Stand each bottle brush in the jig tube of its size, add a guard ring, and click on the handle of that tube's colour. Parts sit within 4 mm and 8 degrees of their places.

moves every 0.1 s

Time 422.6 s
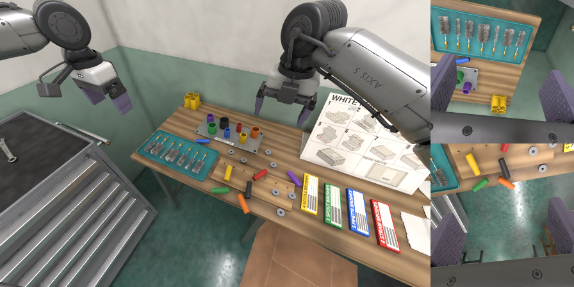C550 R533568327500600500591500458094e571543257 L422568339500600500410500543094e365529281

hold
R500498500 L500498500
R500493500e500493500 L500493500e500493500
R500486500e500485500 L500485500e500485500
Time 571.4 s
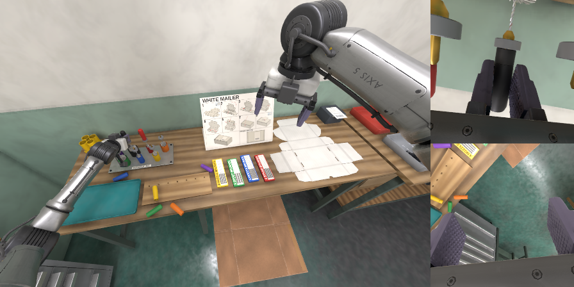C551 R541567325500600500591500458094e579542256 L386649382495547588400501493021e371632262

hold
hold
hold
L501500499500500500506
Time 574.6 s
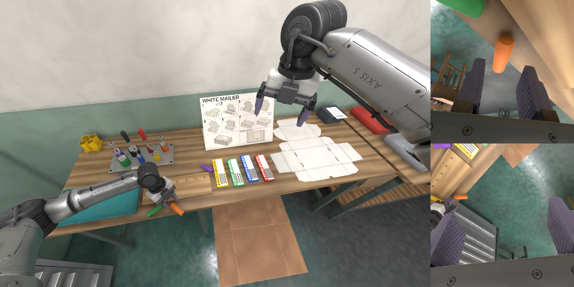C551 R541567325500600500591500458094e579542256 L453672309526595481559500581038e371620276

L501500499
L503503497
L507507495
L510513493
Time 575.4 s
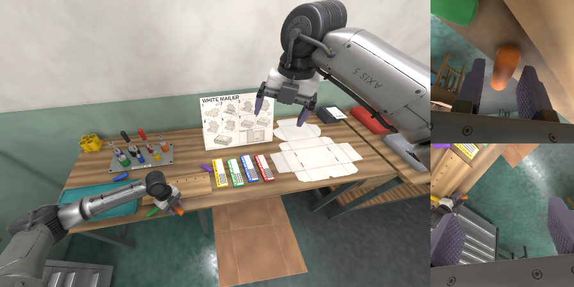C551 R541567325500600500591500458094e579542256 L457683305526595481559500581038e375628273

L500508501500500500468
L500503500
L500501500
hold
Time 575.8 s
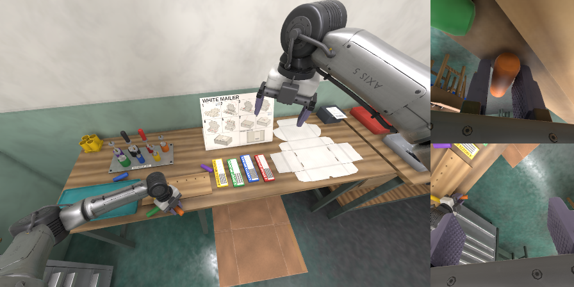C551 R541567325500600500591500458094e579542256 L457685305526595481559500581023e376629273

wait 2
L500500500500500500490
L500500500500500500490
L500499500500500500490
L500495500
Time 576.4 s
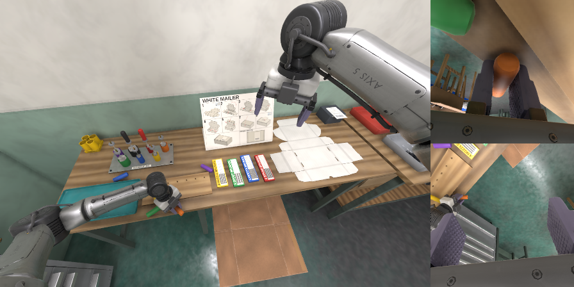C551 R541567325500600500591500458094e579542256 L457684305526595481559500581021e376629273

L499489501
L497479506502500502500
L495471514505500505500
L490471530511501511500
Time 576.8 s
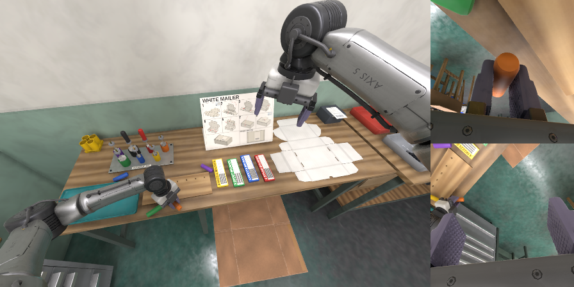C551 R541567325500600500591500458094e579542256 L455674310520597487559499580021e375625276

L484474546517503516500
L481475556520503520500
L479476560522503522500
L478476561522503523500
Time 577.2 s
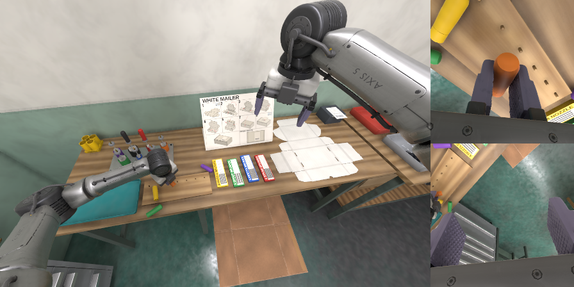C551 R541567325500600500591500458094e579542256 L447663335490598517564493576021e379620285

L478475561522502523500
L478473561522502524500
L478473561522503525500
L479473561521503525500
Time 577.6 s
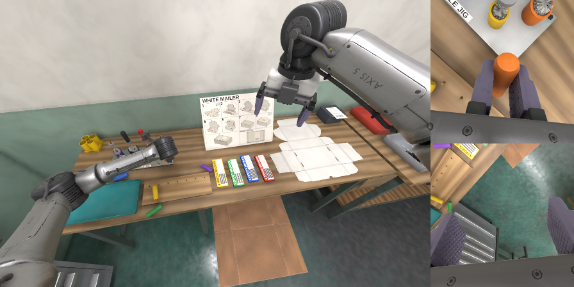C551 R541567325500600500591500458094e579542256 L437652361459578547569494572021e387615294

L480472560520502525500
L481472558520502524500
L482475554519501523500
L486485541514501518500
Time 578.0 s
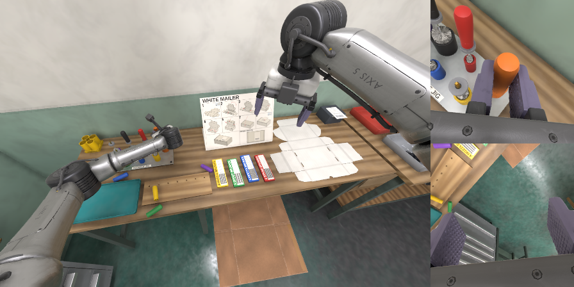C551 R541567325500600500591500458094e579542256 L428640386437544565571499570021e395611302

L491495527509501512500
L496503513505501506500
L499506504
L501505500
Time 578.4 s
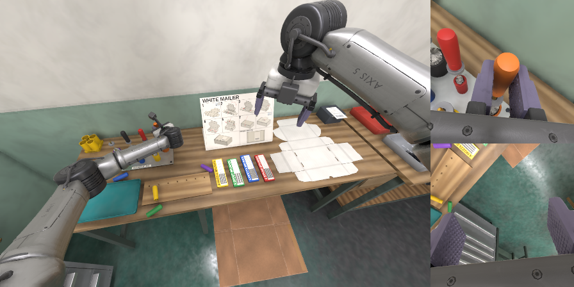C551 R541567325500600500591500458094e579542256 L427641391435535568572500569021e399612303

hold
L500501500
hold
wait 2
L500503500
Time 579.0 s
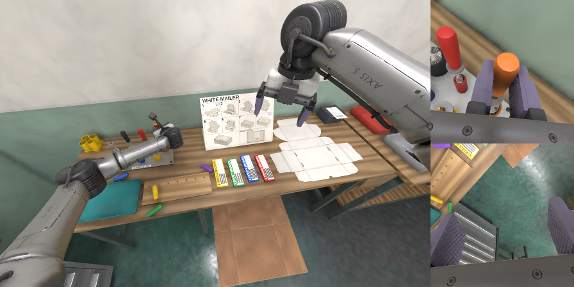C551 R541567325500600500591500458094e579542256 L427641391435535568572500569021e399612303

L500506500499500499500
L501508499
L501508500
L500508500
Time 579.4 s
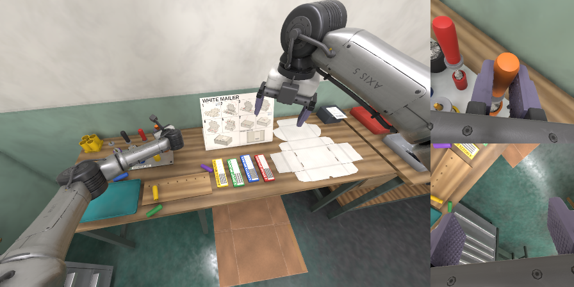C551 R541567325500600500591500458094e579542256 L427645391435536567572500569021e400613303

L500508500
L500510499499500500500
L500511498
L500511498499500500500
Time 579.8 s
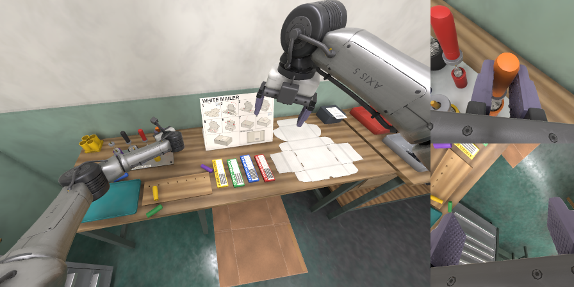C551 R541567326500600500591500458094e579542256 L427647391435536567572500569021e401615303

L500514496497500499500
L501516494
L501517494
hold
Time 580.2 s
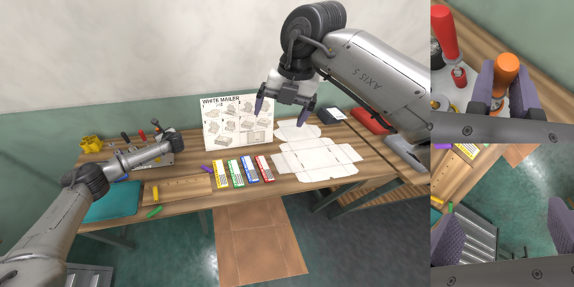C551 R541567326500600500591500458094e579542256 L427648390435536567572500570021e401615302

hold
L500512496
L500506497498501499500
L500501498499501500500
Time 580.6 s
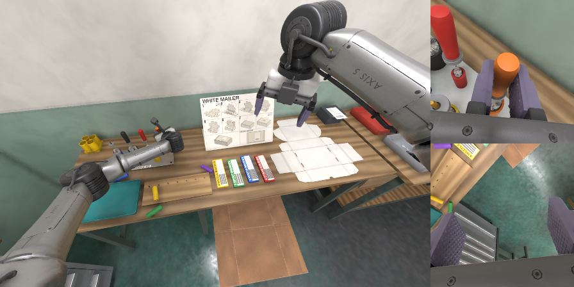C551 R541567325500600500591500458094e579542256 L427648391435536567572500569021e401615302

L500497499500500500500
L500496500
L500496501
hold
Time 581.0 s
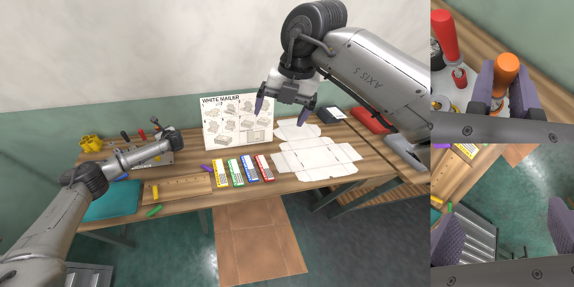C551 R541567325500600500591500458094e579542256 L427646391435536567572500569021e401614303

hold
hold
L500502500
L500503500
L500503500
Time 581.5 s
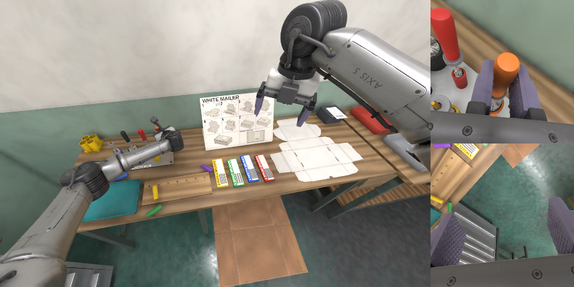C551 R541567325500600500591500458094e579542256 L427647391435536567572500569021e401614303

L500502500500500500511
hold
hold
hold
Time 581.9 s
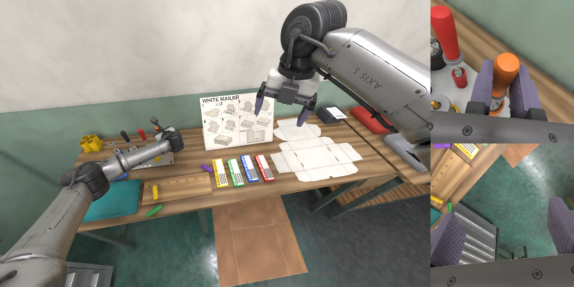C551 R541567325500600500591500458094e579542256 L427647391435536567572500569026e401615303

hold
hold
L501500499500500500506
L503499497
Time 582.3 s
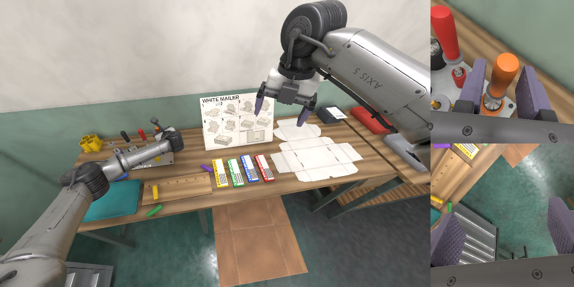C551 R541567325500600500591500458094e579542256 L427647391435536567572500569036e401615303

L506497494
L513495488499500500500
L521495483498499498500
L530503481494497496500
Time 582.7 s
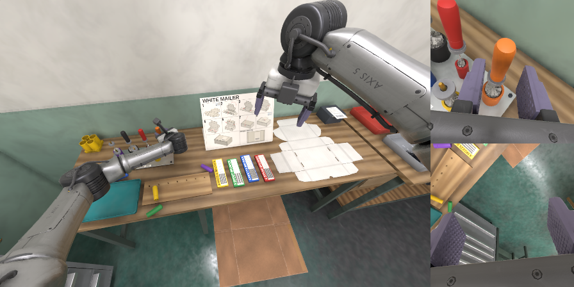C551 R541567325500600500591500458094e579542256 L433646386435538566572500570038e401615303

L537512481490495493500
L545519481486493490500
L550524480484492489500
L553526480483491489500
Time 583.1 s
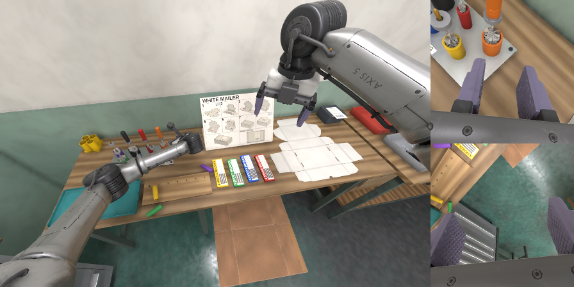C551 R541567326500600500591500458094e579542256 L452653377436558551565505576038e416620305

L553526479483491488500
L553526479483492488500
L552525479484492488500
L548522480485492489500
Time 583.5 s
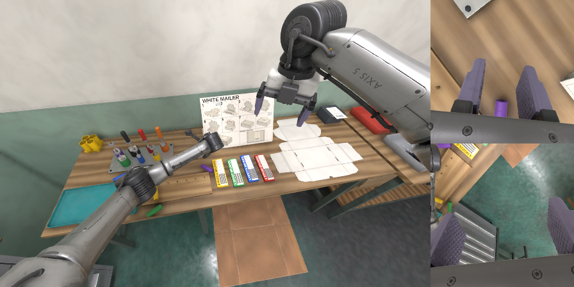C551 R541567325500600500591500458094e579542256 L475665368444579525556515581038e438625304

L542519483487494491500
L527512489492496494500
L514507494496498497500
L504503498498499499500
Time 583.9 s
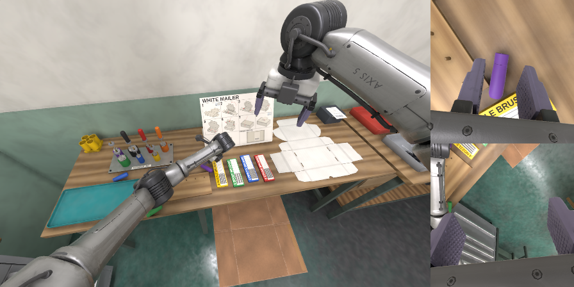C551 R541567325500600500591500458094e579542256 L488671362450586510552521583038e451625303

hold
hold
L499502500500500499500
L499506500
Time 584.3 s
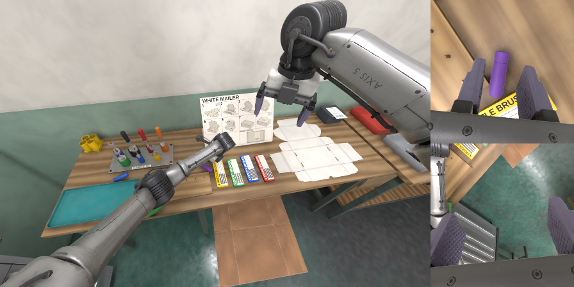C551 R541567325500600500591500458094e579542256 L488671362451587509552521583038e451625302

L498513499
L498519497
L498522495
L498520496
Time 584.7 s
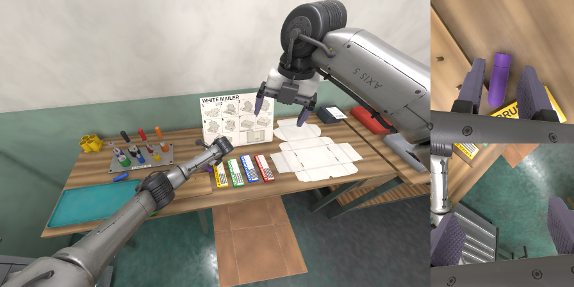C551 R541567325500600500591500458094e579542256 L488677361451587509552521583038e452627301

L498514498
L499508499500500499468
L499504499
hold
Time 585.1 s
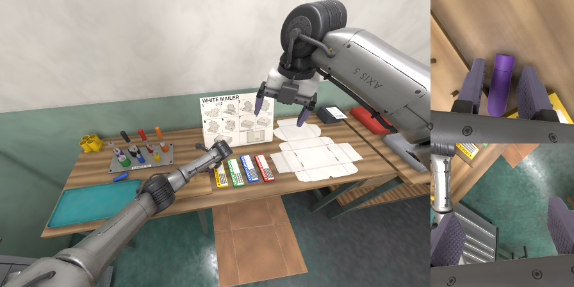C551 R541567325500600500591500458094e579542256 L487683360452587509552521583038e452629300

hold
hold
hold
hold
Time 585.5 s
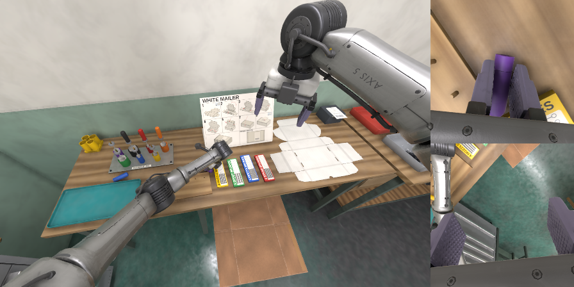C551 R541567325500600500591500458094e579542256 L487683360452587509552521583020e452629300

hold
L500500500500500500490
L500500500500500500490
L500499500500500500490
L500496500
L500490500
L497479500501499501500
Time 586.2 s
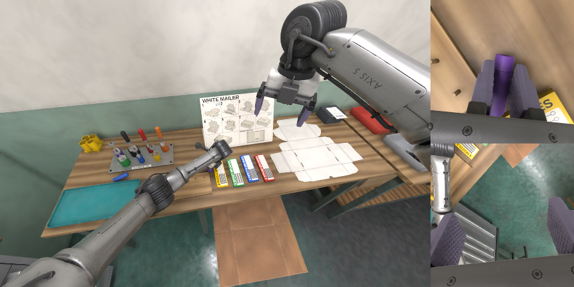C551 R541567325500600500591500458094e579542256 L487681360452587509553520583020e451629300

L492471499504495501500
L481471496510488500500
L469475492516481499500
L459479490521476499500e449503499
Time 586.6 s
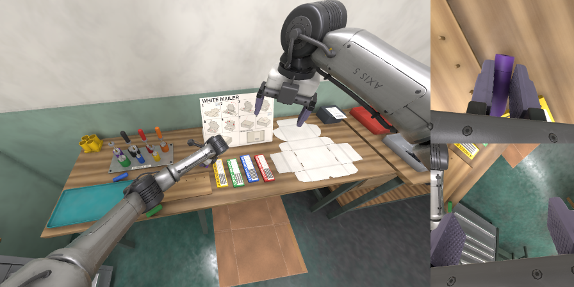C551 R541567325500600500591500458094e579542256 L479669358450586514538507592020e439630300

L454481491524473499500e440488506
L452482493525472497500e440480506
L452483493526473496500e444481501
L452485493526473495500e450487494
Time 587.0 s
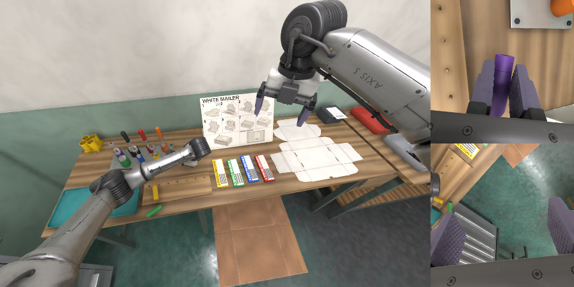C551 R541567326500600500591500458094e579542256 L459660355446581525498469595020e414624302

L452485495526474494500e454492489
L452484499526475493500
L452485502527475492500
L452486504527476491500
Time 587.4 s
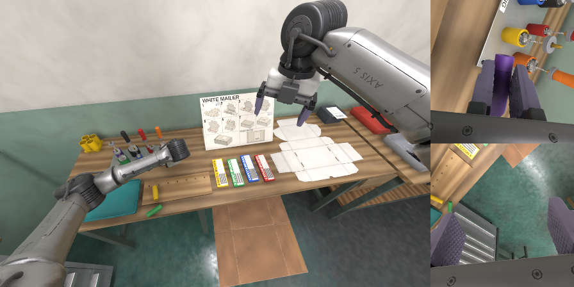C551 R541567325500600500591500458094e579542256 L438653354443575535460438567020e394621295

L451487506528477491500
L451488509528477490500
L451489512528478488500
L450489514528479487500
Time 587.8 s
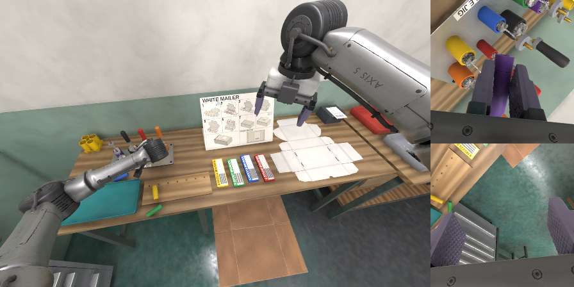C551 R541567325500600500591500458094e579542256 L416648358441567545433428519020e379618287

L449490516528480487500e472485482
L449491518528480486500e475485483
L449491521529481485500e479488484
L450492522529482484500e483490486
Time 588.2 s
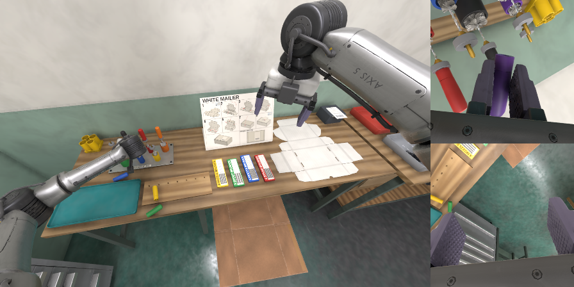C551 R541567325500600500591500458094e579542256 L396644365439560553422444474020e368612279

L450493523529483484500
L451494523527485484500
L455497521525487484500
L467504516519490488500
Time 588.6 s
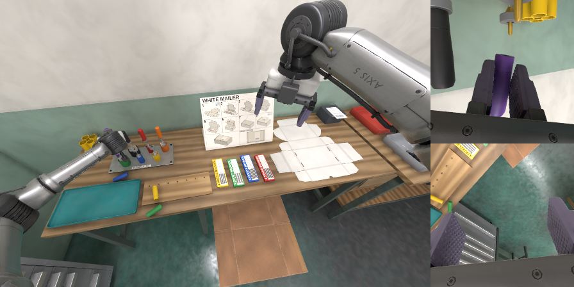C551 R541567325500600500591500458094e579542256 L372641376439549562424488436020e364610274

L480511509511494493500
L492511504505497497500
L499508501502499499500
hold
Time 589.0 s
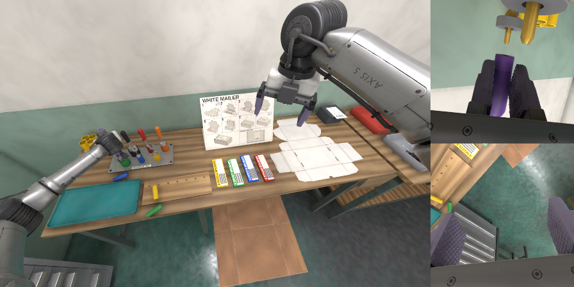C551 R541567325500600500591500458094e579542256 L366645379439547564428500431020e365614273

hold
L500500500
hold
L500501500
L500503500
L501505500501500500500
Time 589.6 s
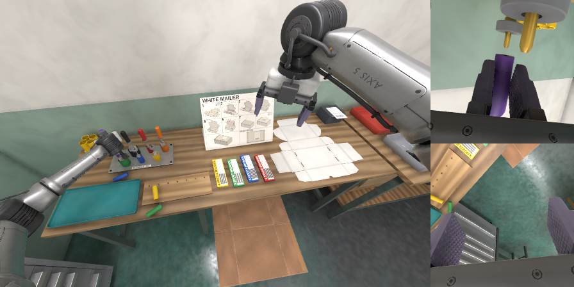C551 R541567325500600500591500458094e579542256 L366645379439547564428500431020e365614273

L501506500
L501507500
L500508500
L500509500
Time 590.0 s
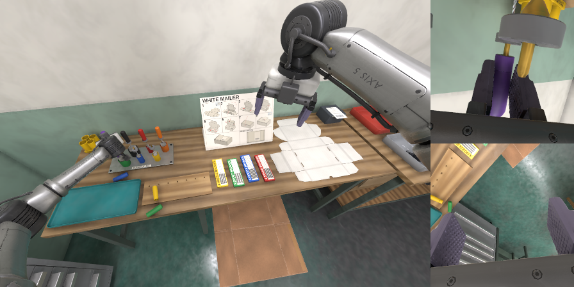C551 R541567325500600500591500458094e579542256 L366648379439546564428501431020e366616273

L500511499
L501511498499500500500
L501510498
L502514496498500499500e501501500
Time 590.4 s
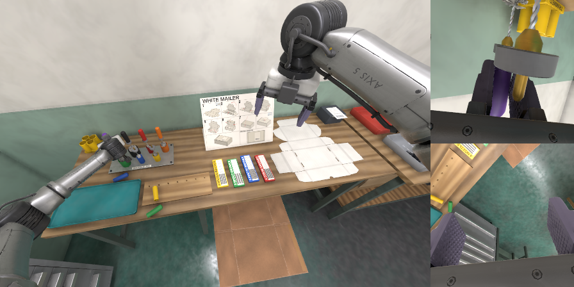C551 R541567326500600500591500458094e579542256 L366651379438545564428500431020e367618273

L503516495497500498500
L503518495
L503517495496500497500
hold
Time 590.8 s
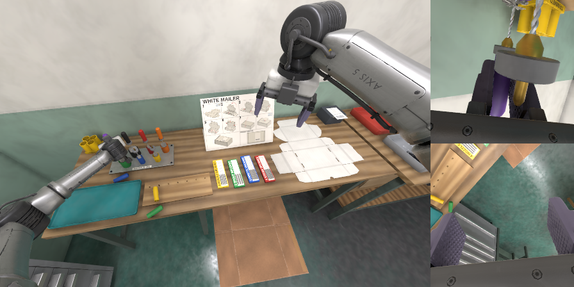C551 R541567326500600500591500458094e579542256 L367652378438545564428500430020e367618273

L502512496497501498500
L501506497498501498500
L501501498498500499500
L501497499499500499500
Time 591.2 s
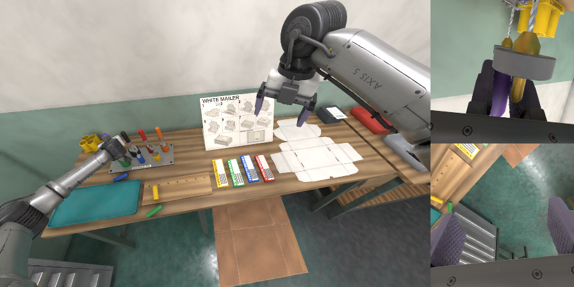C551 R541567326500600500591500458094e579542256 L367651378438545565428500431020e367617273

L500496500
L499496501500500500500
hold
hold
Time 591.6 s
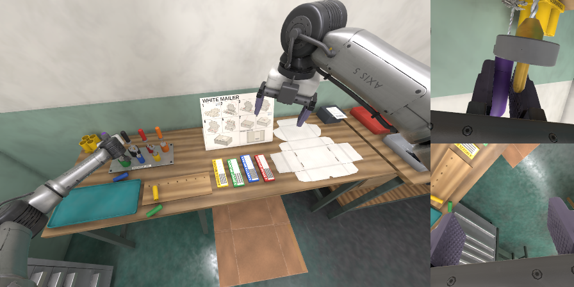C551 R541567325500600500591500458094e579542256 L366650379439546564428500431020e367616273

hold
L500502500
L500503500
L500503500
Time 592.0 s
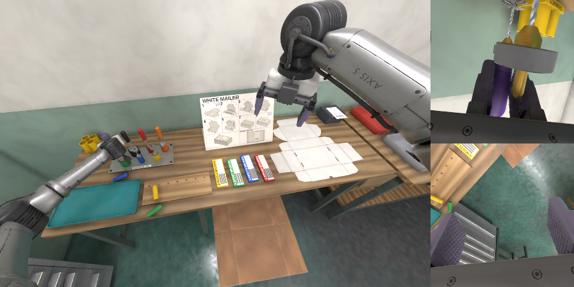C551 R541567325500600500591500458094e579542256 L366651379439546564428500431020e367617273

L500502500500500500512
hold
hold
hold
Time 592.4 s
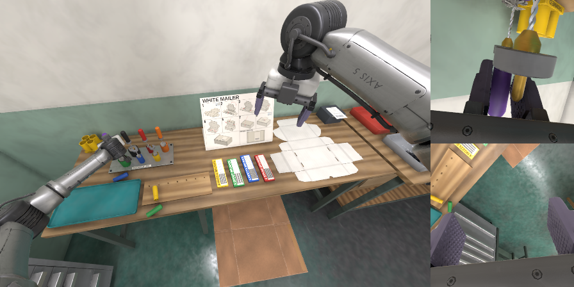C551 R541567325500600500591500458094e579542256 L366651379439546564428500431028e367617273

hold
hold
L501500499500500500506
L503498497
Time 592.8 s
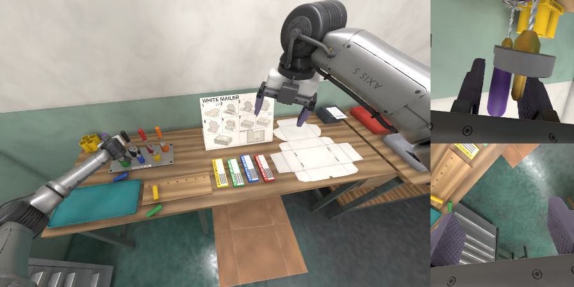C551 R541567325500600500591500458094e579542256 L367651378439546564428500431038e367617273

L507496493
L514491485
L520488478
L519489478498500501500
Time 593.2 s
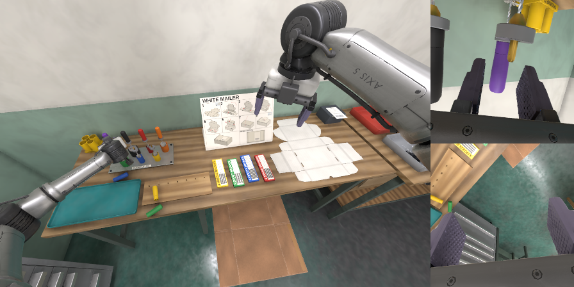C551 R541567325500600500591500458094e579542256 L374647371439546564428500431038e364615270

L514493480494501502500e491488497
L509499479486504505500
L505505475477507509500
L504509471469510510500
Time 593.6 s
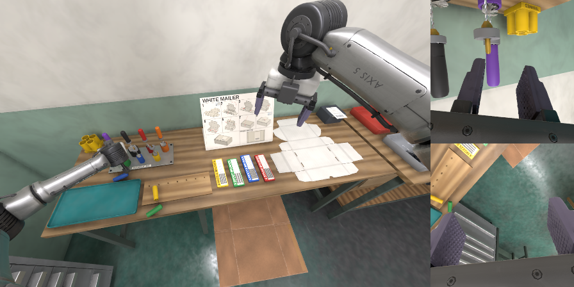C551 R541567325500600500591500458094e579542256 L377647361438556556424476440038e360608269

L504511469465512510500
L503511471464514509500
L503512474464515507500
L503512477464517505500
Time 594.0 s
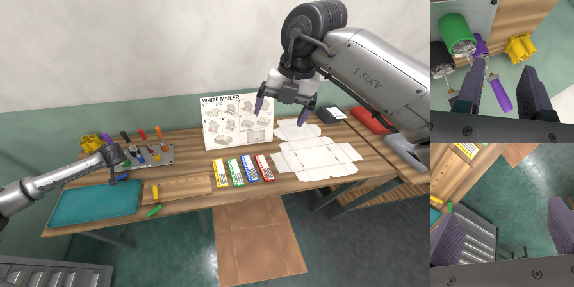C551 R541567325500600500591500458094e579542256 L379652350440571537420445474038e357600270

L503512481465518503500
L502513486466519500500
L501514491466520498500
L500515495467521497500
